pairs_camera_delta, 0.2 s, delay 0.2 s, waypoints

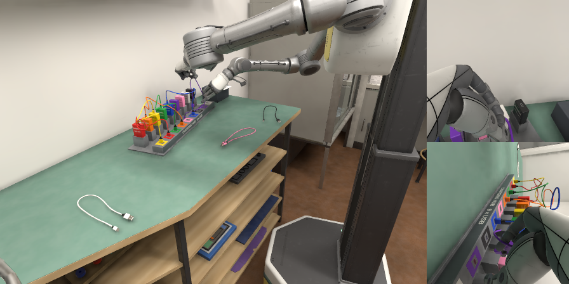R -37 -220 1395, -64 49 59, -38 45 -80, 23, tips 14 25 134, 16 81 135, 7 47 80, -11 44 71. L -104 -310 1324, 30 46 83, 89 18 -42, 0, tips 19 -46 123, 20 -56 124, 7 -49 68, -11 -47 60. Base. Camera 1373, -4 -88 -48

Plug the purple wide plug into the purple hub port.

R: position x=+40 y=-18 z=-28 rotation rx=+0.1 ry=+0.0 rz=-0.1 grip=-6 thumb thumb_x=+1 thumb_y=+5 thumb_z=+0 index index_x=+0 index_y=-6 index_z=+1 middle middle_x=+0 middle_y=+0 middle_z=-1 ring ring_x=+0 ring_y=+0 ring_z=+0 | L: position x=-17 y=-34 z=-18 rotation rx=+0.1 ry=+0.3 rz=+0.3 grip=+1 thumb thumb_x=+5 thumb_y=-34 thumb_z=-21 index index_x=+6 index_y=+28 index_z=-24 middle middle_x=+0 middle_y=+1 middle_z=+1 ring ring_x=+0 ring_y=+0 ring_z=+0 | base forward=+0 left=+0 turn_left=+0.0
